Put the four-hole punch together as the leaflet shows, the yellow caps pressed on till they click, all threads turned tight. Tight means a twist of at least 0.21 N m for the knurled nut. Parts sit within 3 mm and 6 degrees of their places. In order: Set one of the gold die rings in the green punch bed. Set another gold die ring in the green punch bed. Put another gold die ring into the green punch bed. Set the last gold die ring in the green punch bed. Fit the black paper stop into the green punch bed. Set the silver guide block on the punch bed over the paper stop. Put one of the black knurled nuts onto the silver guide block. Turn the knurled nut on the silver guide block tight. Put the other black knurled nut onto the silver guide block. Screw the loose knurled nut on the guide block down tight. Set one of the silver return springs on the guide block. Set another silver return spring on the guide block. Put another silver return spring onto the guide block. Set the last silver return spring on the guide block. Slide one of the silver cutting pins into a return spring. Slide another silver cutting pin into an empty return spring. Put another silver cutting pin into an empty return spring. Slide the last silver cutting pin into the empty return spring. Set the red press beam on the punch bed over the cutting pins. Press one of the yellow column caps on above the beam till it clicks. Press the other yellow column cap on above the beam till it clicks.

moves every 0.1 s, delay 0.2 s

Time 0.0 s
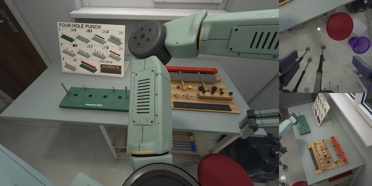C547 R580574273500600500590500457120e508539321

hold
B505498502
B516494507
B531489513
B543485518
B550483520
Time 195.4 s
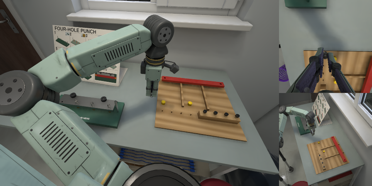C547 R505595336501600500516500599010e434554286

R445500501e482504464
R447501501e486500465
R447501502e490493465
R446500502e491498469
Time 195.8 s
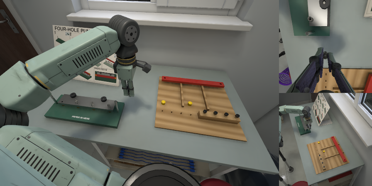C547 R484595336501600500516500599010e426553270

R446501502e492506476
R446502502e493507478
R445502502e497495476
R447502501e499493481
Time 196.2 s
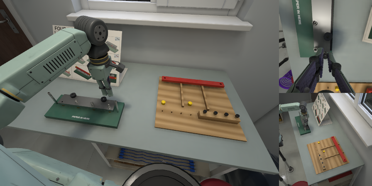C547 R460596337501600500516500599010e423555258

R447502501e498500486
R448504502
R448505502
R448506502
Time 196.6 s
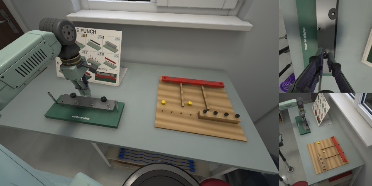C547 R436597338501600500516500599010e422554251

R447508502
R450512502
R457516502
R473517502
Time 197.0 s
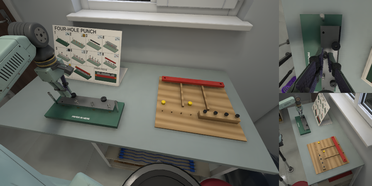C547 R414601339501600500516500599010e421558251

R489516501
R497510501
hold
hold
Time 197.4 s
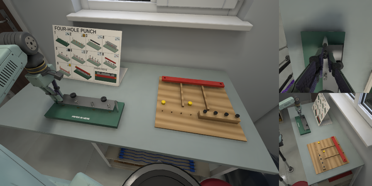C547 R406607339500600500516500599010e420561251

hold
hold
R500501500
R500502500
R500503500
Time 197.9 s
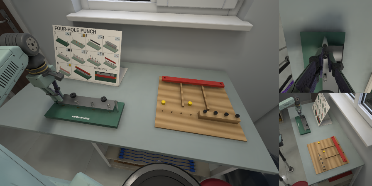C547 R406607339500600500516500599010e420561251

R500503500
hold
hold
hold
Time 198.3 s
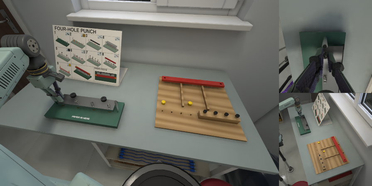C547 R406608339500600500516500599010e420562251

R500500500500500500512
hold
hold
hold
hold
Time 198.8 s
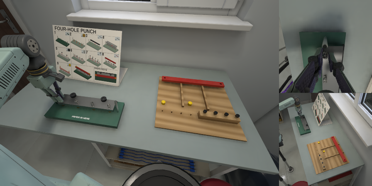C547 R406608339500600500516500599021e420562251

hold
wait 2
R501492500
R504483500500500500504
R517479498
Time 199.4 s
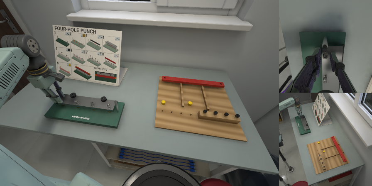C547 R406607339500600500516500599022e420561251

R531481497
R543485496
R549489496
R552492496
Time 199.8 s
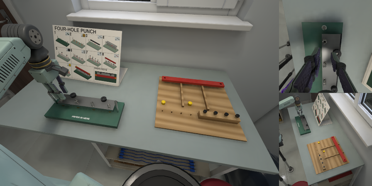C547 R419599338499600500516500599026e421557250

R552494495
R553496495
R553497495
R552497496
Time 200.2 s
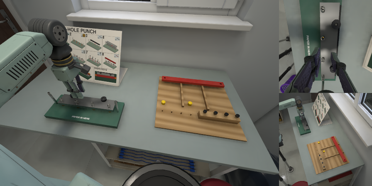C547 R441596336499600500516500599026e422553249

R552498496e505489512
R554498496e506488514
R553499495e507489517
R552500495
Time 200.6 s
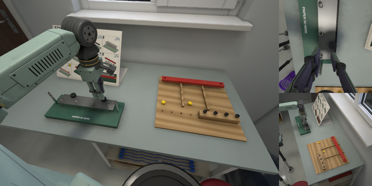C547 R464595334499600500516500599026e424549254

R552499496
R553499496
R553500495e509502533
R553500495e511504537
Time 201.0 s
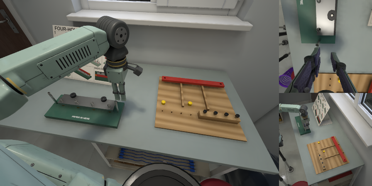C547 R487595331499600500516500599026e428544264

R553501496e516498537
R553501495e519503541
R554501495e523503542
R551501496e526497538
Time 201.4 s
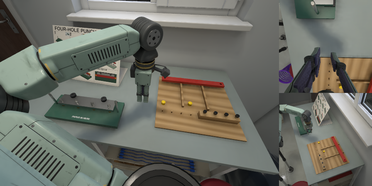C547 R511595329499600500516500599026e435545282

R551501496e529503541
R553502495e534503541
R552503496e537499536
R553503495e540506538
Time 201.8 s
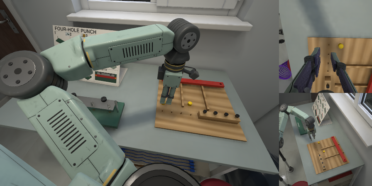C547 R533596327499600500516500599026e448545299

R552505495e542507535
R552507496
R552508495
R548512495e543515526
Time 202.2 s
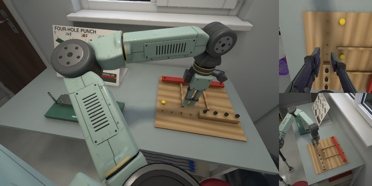C547 R556598325499600499516501599026e468545314

R540515497e537519522
R526517498e524513513
R511515499
R502509500
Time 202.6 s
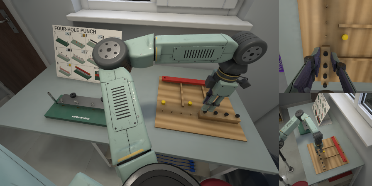C547 R574605323499600500516501599026e484550323

hold
hold
R500500500
hold
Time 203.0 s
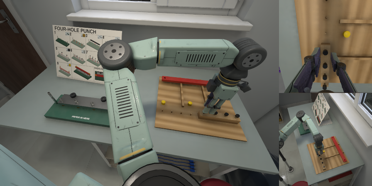C547 R574606323500600500516500599026e484551323

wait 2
R499505500
R499509500
R500511500
R500511500
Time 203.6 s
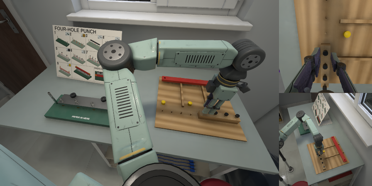C547 R574608323500600500516500599026e484552323

R500508500
R500504500
hold
hold
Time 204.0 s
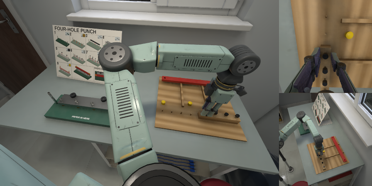C547 R574612323500600500516500599026e484553324

R500500500500500500481
hold
hold
hold
hold
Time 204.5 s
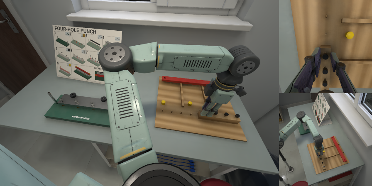C547 R574612323500600500516500599019e484554324

hold
hold
hold
hold
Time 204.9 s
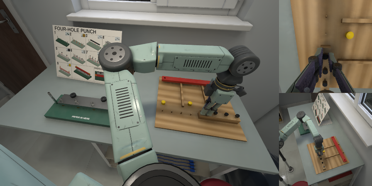C547 R574612323500600500516500599012e484554324

hold
R500492500
R500483500
R500477500
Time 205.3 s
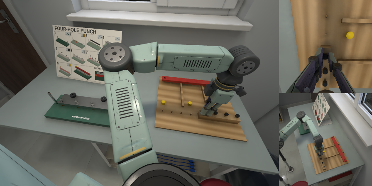C547 R574611323500600500516500599012e484553324

R498474500
R493465501
R486458501
R475460501
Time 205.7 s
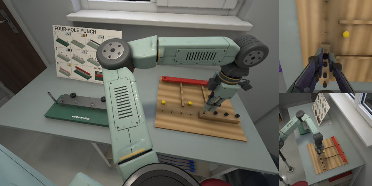C547 R574601323500600500516500599012e483548322

R465464502
R458472503
R453479503
R450485503
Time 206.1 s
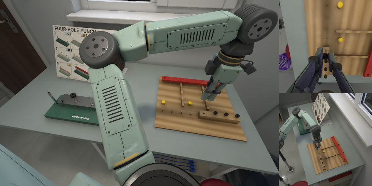C547 R561583324501600500516500599012e471543315

R449489503
R449493503e461503472
R448496502e461499465
R446498503e462503464
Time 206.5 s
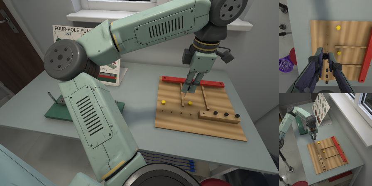C547 R540577325501600500516500599012e454545305

R447499503e465500460
R449501503e469500460
R448501503e473498457
R447503503e476500458
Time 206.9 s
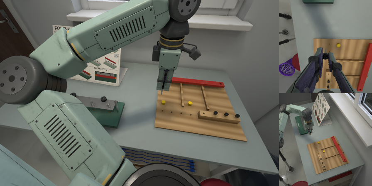C547 R514576327500600500516500599012e438546288

R447504503e480498457
R448506503e483501460
R449508503e487499461
R450513503e488504466
